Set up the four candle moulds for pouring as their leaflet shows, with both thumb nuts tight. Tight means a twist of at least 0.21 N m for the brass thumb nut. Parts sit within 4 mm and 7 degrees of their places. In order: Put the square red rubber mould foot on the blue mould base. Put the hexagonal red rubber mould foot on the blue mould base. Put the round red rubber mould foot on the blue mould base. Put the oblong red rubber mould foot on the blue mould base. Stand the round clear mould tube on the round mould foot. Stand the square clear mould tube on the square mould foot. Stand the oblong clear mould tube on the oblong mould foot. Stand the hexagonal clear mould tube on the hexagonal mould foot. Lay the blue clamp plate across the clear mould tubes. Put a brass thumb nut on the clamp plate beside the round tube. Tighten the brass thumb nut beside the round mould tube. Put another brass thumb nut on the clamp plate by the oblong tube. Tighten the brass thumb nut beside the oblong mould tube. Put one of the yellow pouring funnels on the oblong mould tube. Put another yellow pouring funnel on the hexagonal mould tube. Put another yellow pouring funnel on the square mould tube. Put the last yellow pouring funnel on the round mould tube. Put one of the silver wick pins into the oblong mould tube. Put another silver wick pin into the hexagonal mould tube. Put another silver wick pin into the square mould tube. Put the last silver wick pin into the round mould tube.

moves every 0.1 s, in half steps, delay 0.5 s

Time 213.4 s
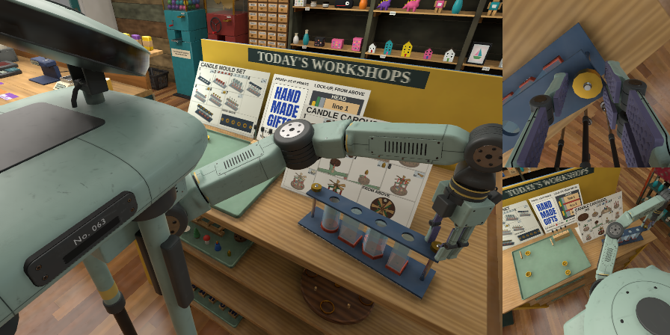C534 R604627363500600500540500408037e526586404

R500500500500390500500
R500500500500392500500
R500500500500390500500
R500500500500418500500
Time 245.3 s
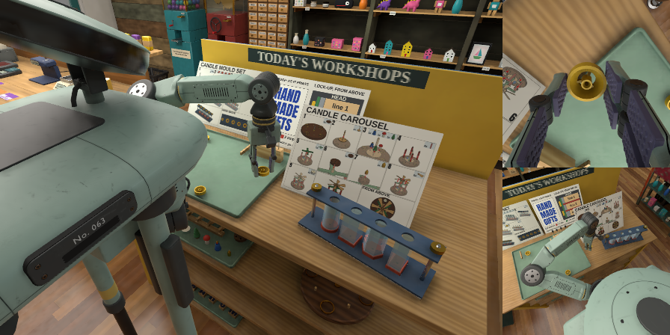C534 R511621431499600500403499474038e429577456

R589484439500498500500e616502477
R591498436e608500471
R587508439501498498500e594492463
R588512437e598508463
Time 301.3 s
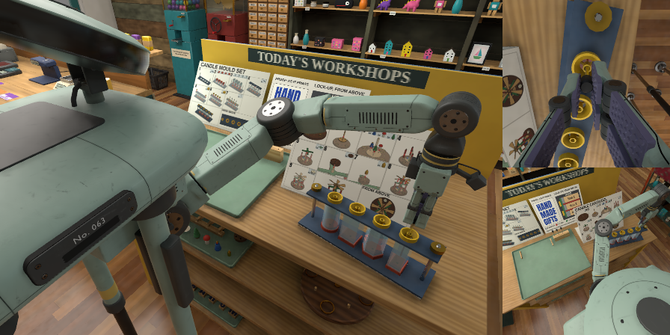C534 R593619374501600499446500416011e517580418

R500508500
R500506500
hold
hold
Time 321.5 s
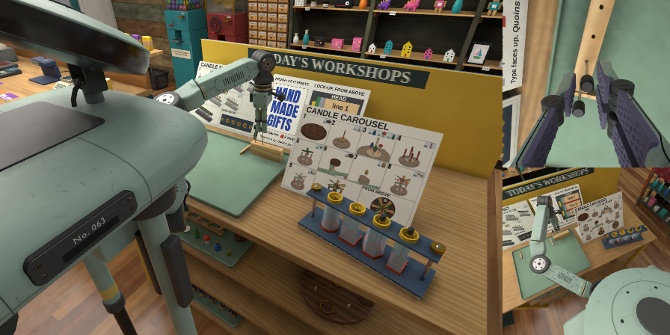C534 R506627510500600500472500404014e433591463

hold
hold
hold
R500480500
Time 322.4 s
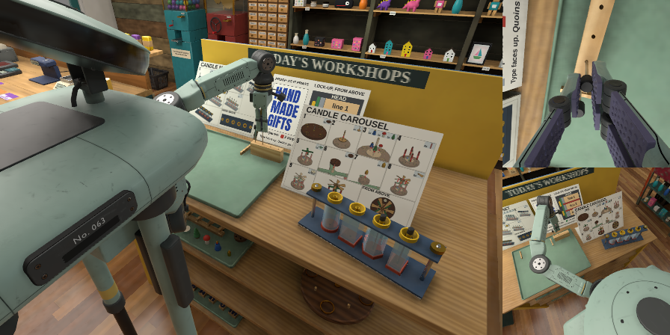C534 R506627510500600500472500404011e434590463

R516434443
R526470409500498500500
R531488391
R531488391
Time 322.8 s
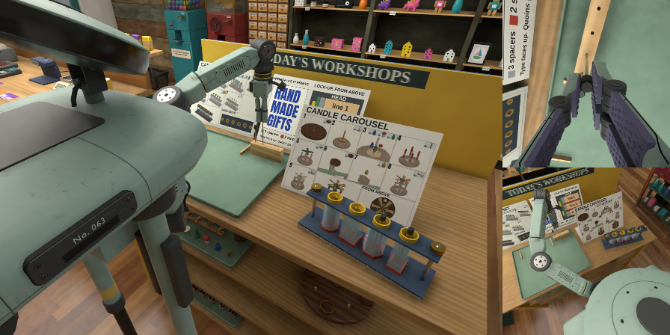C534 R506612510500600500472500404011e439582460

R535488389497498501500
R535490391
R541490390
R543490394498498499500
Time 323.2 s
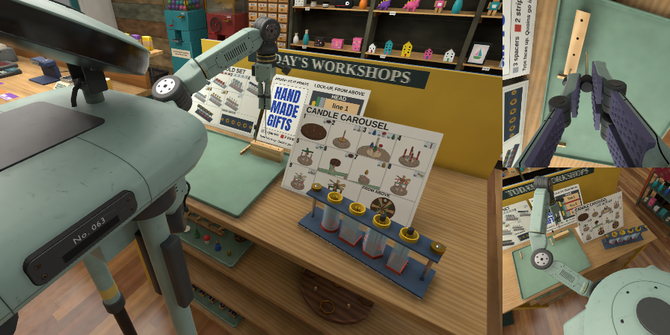C534 R510599496500600502472502404011e437576457

R546490393
R549490395498498499500
R553488397e554488493
R556488399497498501500e567498499
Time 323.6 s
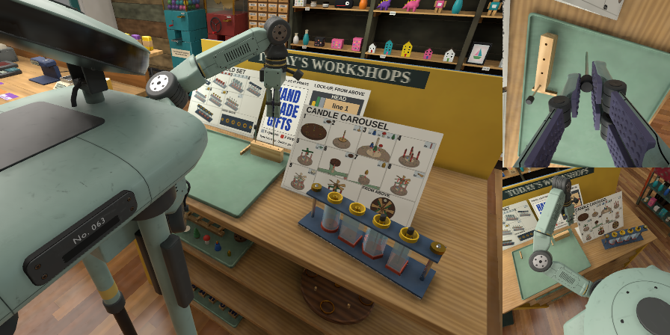C534 R518597473500600501473501404011e438572455

R559490402e572492490
R562490404498498499500e578494486
R566490406e586502486
R568494410498498499500e584496476
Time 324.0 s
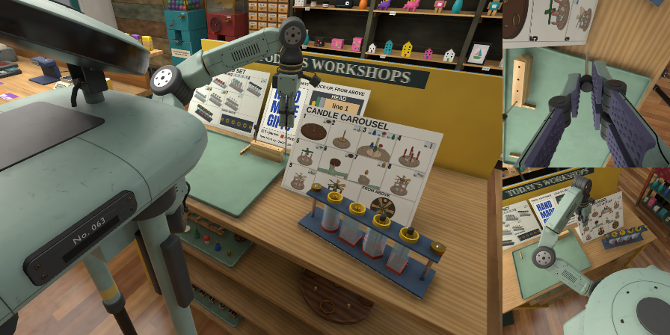C534 R528594450500600501475501403011e446567452

R571500409500498500500e592500471
R572504412501498498500e594510470
R569508422e583508466
R566508427
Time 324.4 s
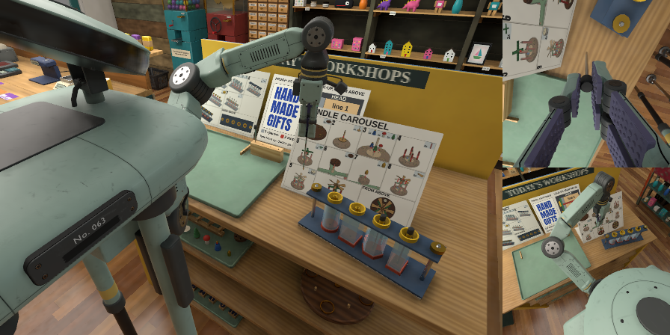C534 R540592429500600501476501403011e463567450

R556506437499498497500
R545506447
R533504466
R521502479500500500500
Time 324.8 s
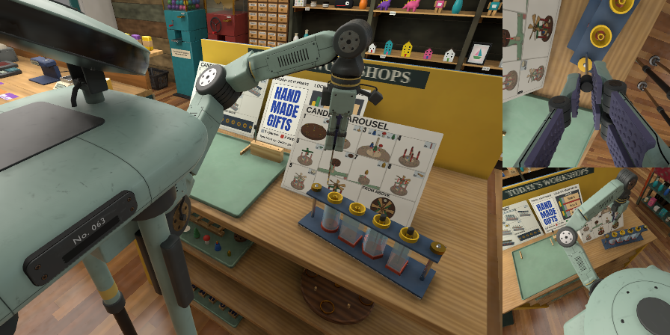C534 R555592411499600501477500403011e482567443

R509502489
hold
hold
hold
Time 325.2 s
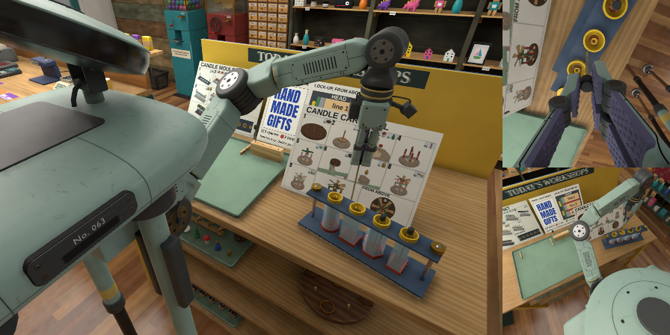C534 R567593398500600500478500402011e493567435

hold
R501500503
R501502503499500502500
R499506502
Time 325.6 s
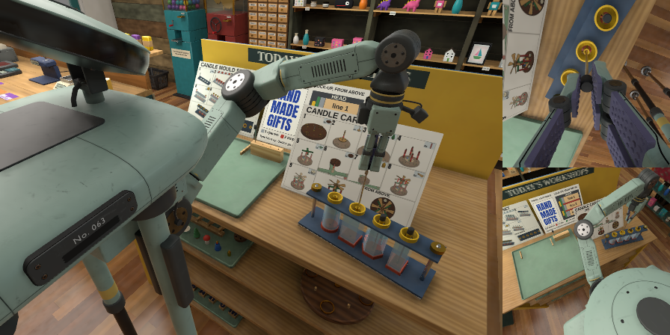C534 R568594396500600501478501402011e494567434

R500510500
R500512500
R500514500
R500518500
R500522500
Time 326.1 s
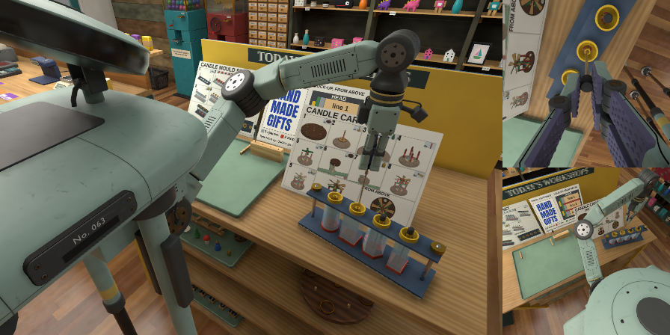C534 R568594396499600500478500402011e494567434

R500532500
R500542500
R500554500
R500562500
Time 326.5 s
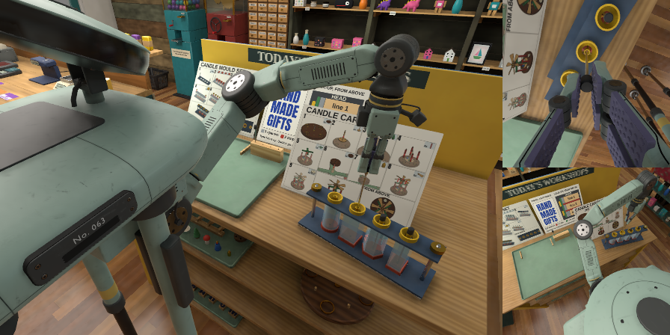C534 R568597396499600500478500402011e494568435

R500564500
R500560500
R500548500
R500538500
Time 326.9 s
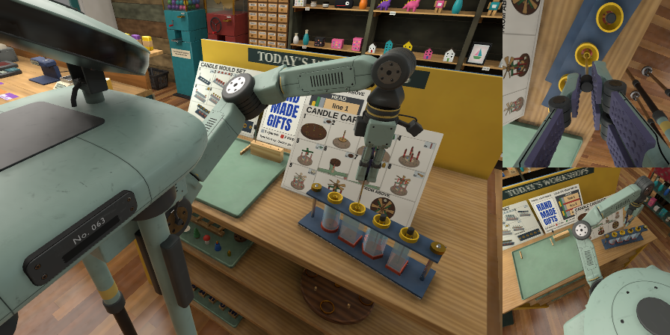C534 R568604396499600500478500402011e494572438

R500528500
R501522498
R500516500
R500510500
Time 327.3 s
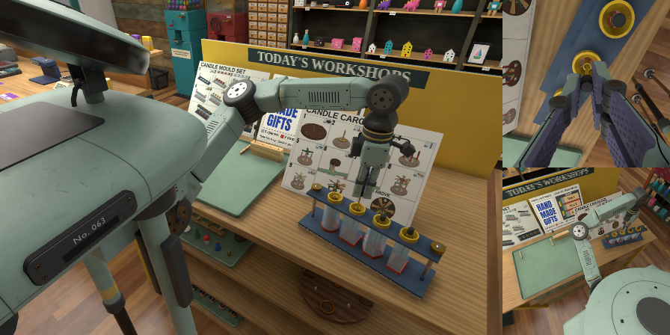C534 R568617396499600500478500402011e494577442

R500508500
R500506500
hold
hold
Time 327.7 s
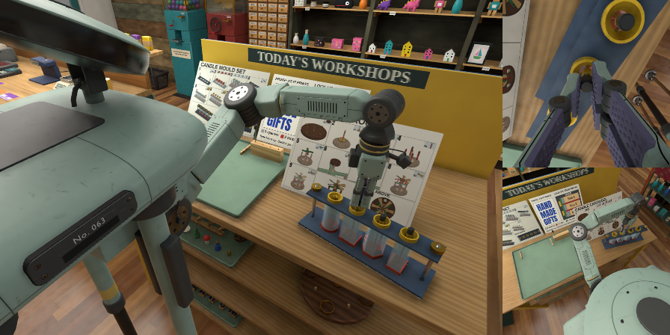C534 R568623396499600500478500402011e494579443

R500500500500500500514
R500500500500500500512
hold
hold
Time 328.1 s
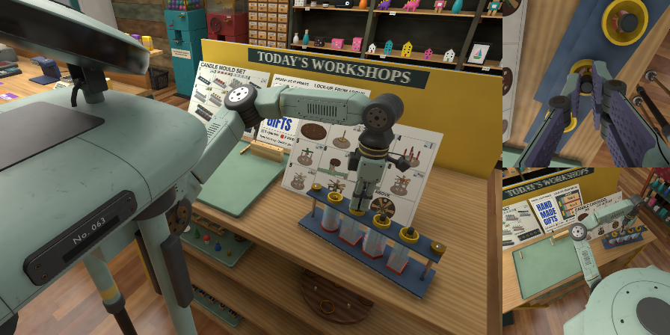C534 R568625396499600500478500402011e494579443

hold
hold
R500482500500500500505
R496462503499500497500
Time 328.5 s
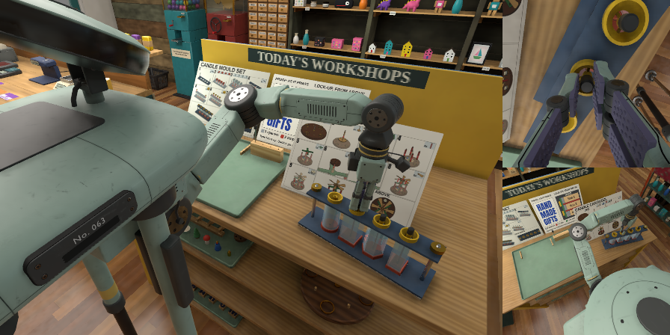C534 R568625396499600500478500402021e494579443

R483450518
R466448536
R447460558
R435476571502502501500
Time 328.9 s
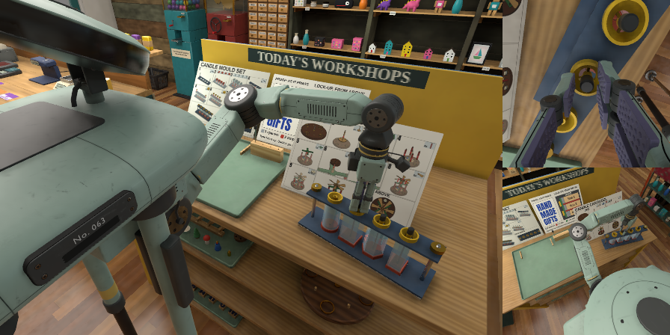C534 R568623396499600500478500402023e494579443

R428484579
R426486583499502502500
R428486584
R433488584e423520531
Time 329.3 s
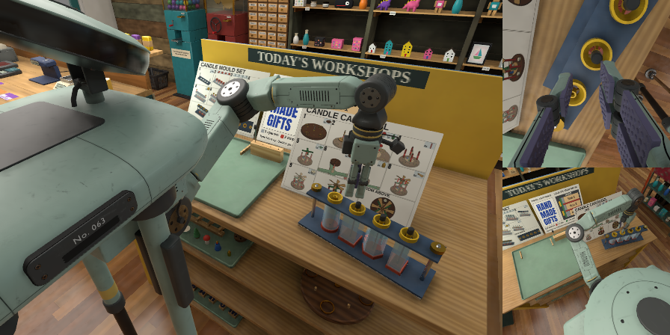C534 R562613403501600500478500402028e485575446

R432490586501502503500
R433492587
R437494589502502501500
R439494592
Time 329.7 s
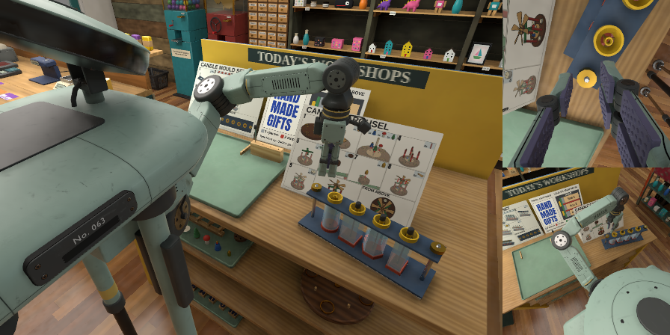C534 R547610420501600500477500403028e467576455

R442496596499502502500e427496500
R447498592499502502500e432492494
R446500596502502501500
R450504598
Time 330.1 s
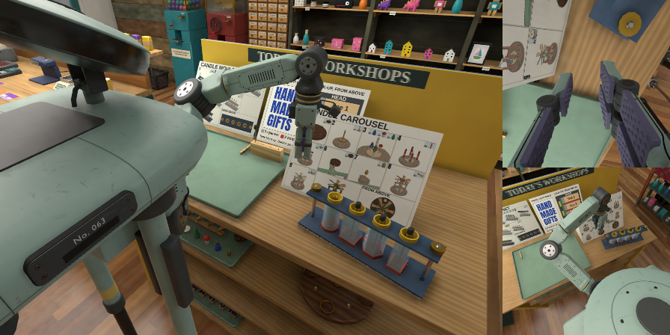C534 R533608439501600500476500403028e451581459

R453506600e458494493
R456506599502502501500e465488489
R458506600
R460510604
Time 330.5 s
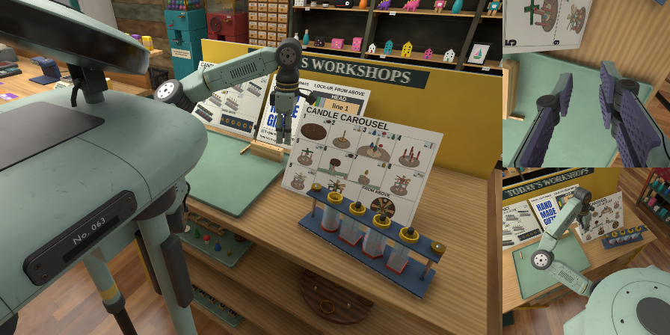C534 R520607459500600500474500403028e437582460

R465512604
R467512601502502501500
R469512597
R473514590
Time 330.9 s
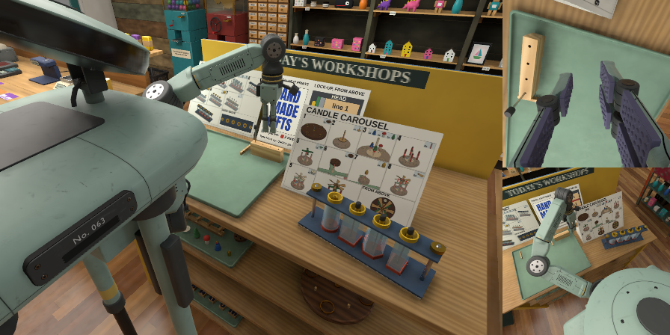C534 R511609480500600500473500404028e430582459

R478520572503502499500
R486526554
R493526533
R497522517
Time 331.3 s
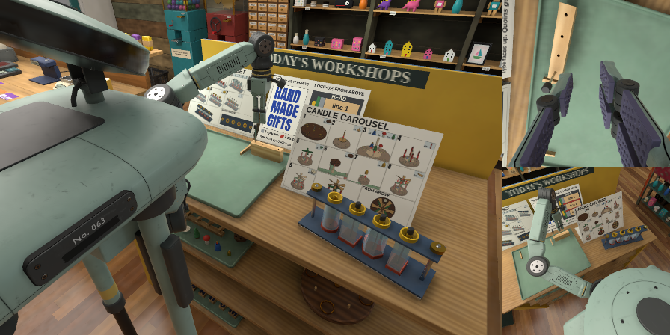C534 R503611501500600499472499404028e431585460

R500512504
R500504500
hold
hold
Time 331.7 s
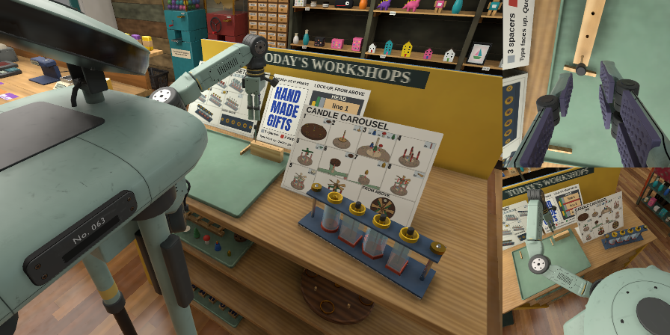C534 R499616514500600500471500404028e433587461

R500512500
R500524500
R500532500e491502500
R503534499e489496499
R501528498e491500500
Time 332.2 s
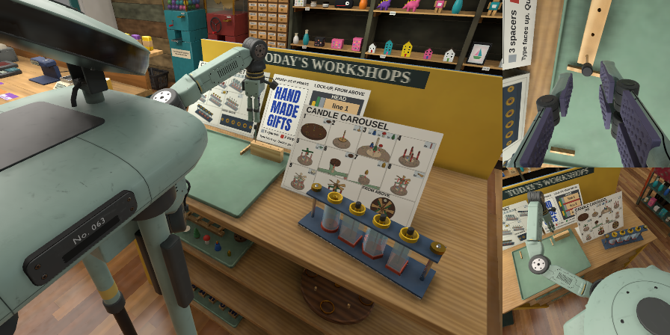C534 R499617514500600500471500404028e433588462

R500522500e495504502
R499514502
R500508500
hold
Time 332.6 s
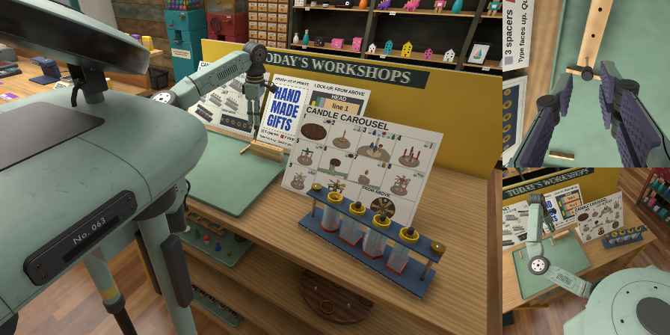C534 R499623514500600500471500404028e431589462

hold
hold
R500500500499500502472
hold
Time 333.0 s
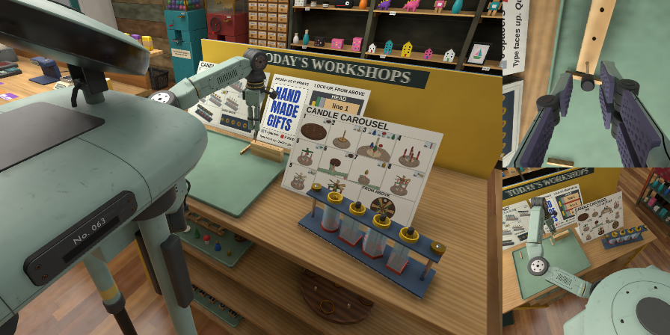C534 R499627514500600500471500404028e430590462

R500500500500500500500
hold
hold
hold
hold
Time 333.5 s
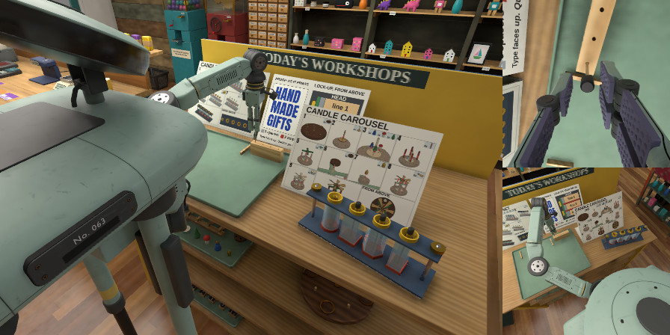C534 R499627514499600500471500404024e430590462

hold
hold
hold
R500482500
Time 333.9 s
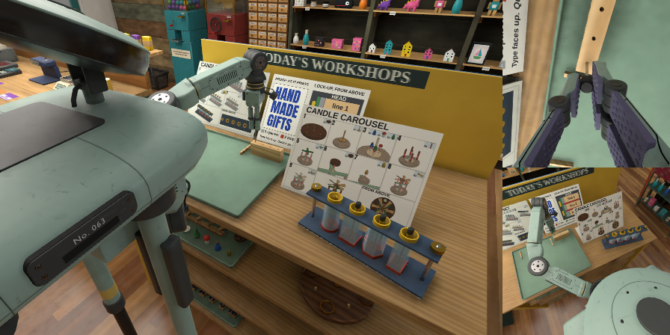C534 R499627514500600500471500404012e430590462

R500460500
R500436500
R500420500
R502404497
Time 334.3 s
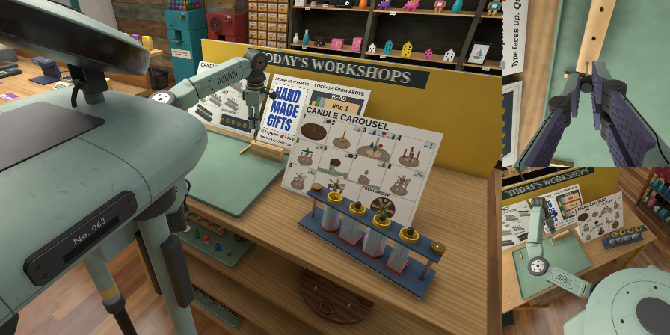C534 R499627514500600500471500404011e430590462

R503404486
R511432451
R521468418500498500500
R524486399
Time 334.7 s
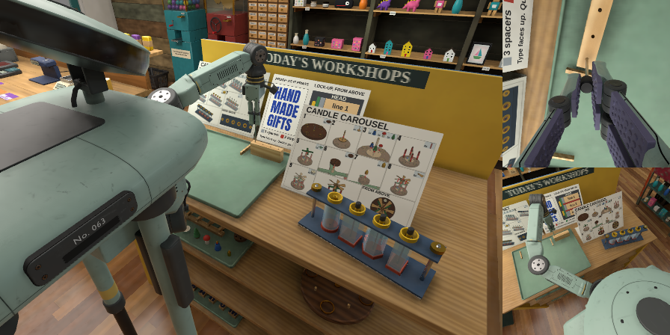C534 R499617514500600500471500404011e434584460

R527490394
R530490393497498501500
R532492394
R534492398
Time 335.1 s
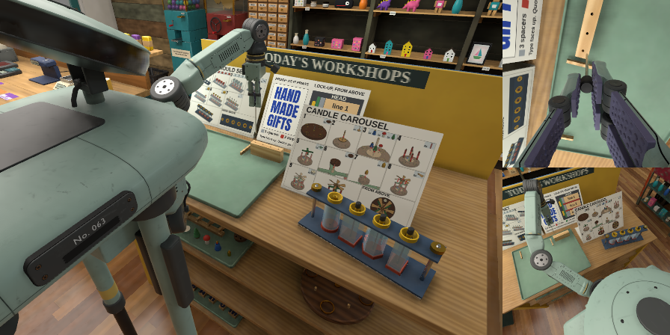C534 R501600507500600501471501404011e435576457

R538490395498498499500
R541490397498496499500
R545490399
R550492402e538490501
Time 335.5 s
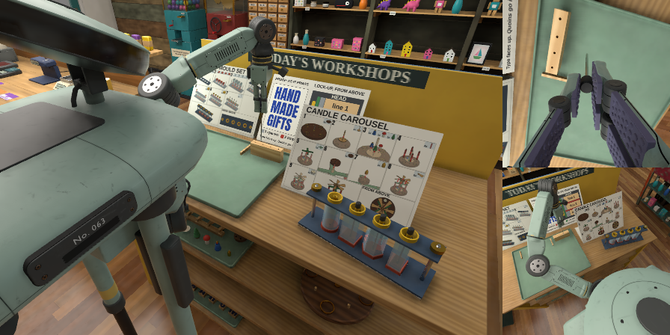C534 R508598483500600501473501404011e430573454

R553492406498498499500e551502508
R556492408
R558490409497498501500e567494499
R562490409e578498500
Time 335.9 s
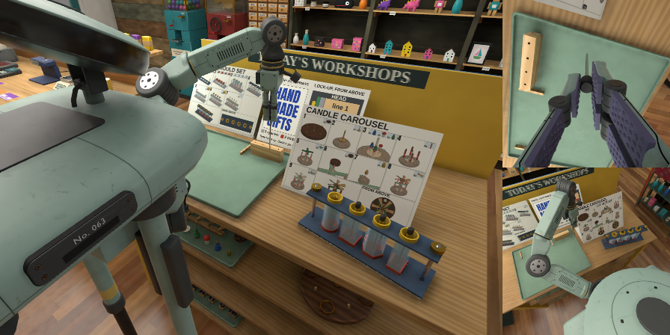C534 R515596464500600501474501403011e433568452

R565492412498498499500e579498494
R568492414e588504490
R567492416501498498500e589500483
R565496424e579496478
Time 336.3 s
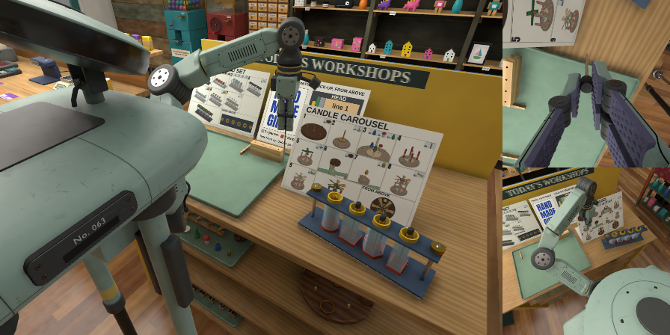C534 R527594444500600500475500403011e446567452

R560502430e580510480
R551508441498498499500e571516484
R543512455
R529510468
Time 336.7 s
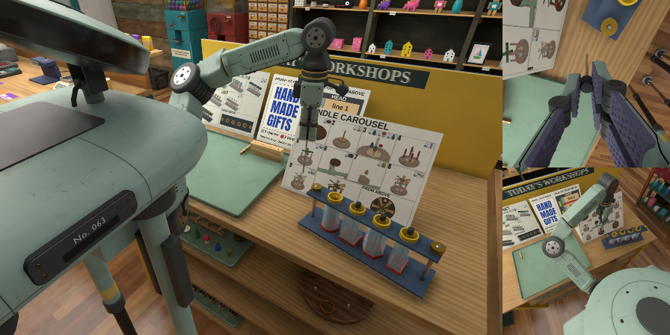C534 R541592425500600500477500403011e464567449

R518506480
R510502490
hold
hold
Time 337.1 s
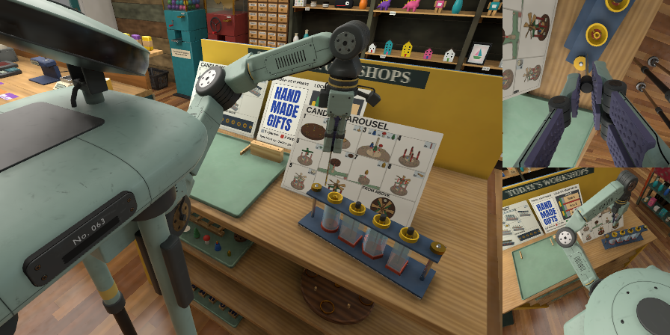C534 R553593411499600500478500402011e479568445

hold
R498502499501500498500
R498504499
R500506500501500498500
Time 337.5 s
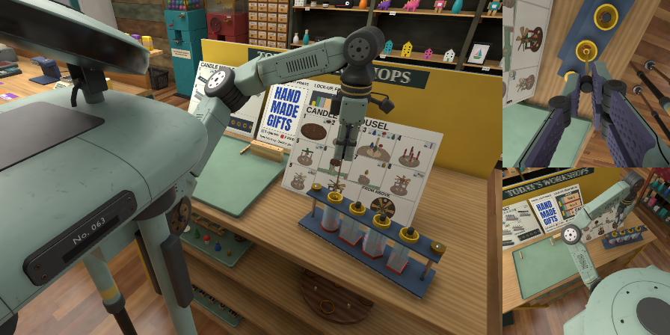C534 R556594407500600500478500402011e482568444

R499510502
R499512502
R500514500
R501516498
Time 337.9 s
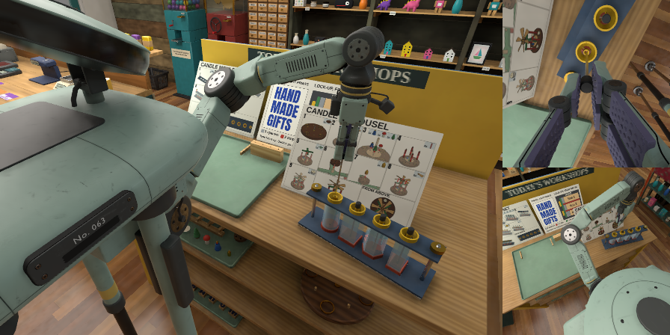C534 R556594407501600500478500402011e481568444

R500522500
R500532500
R500542500
R500554500
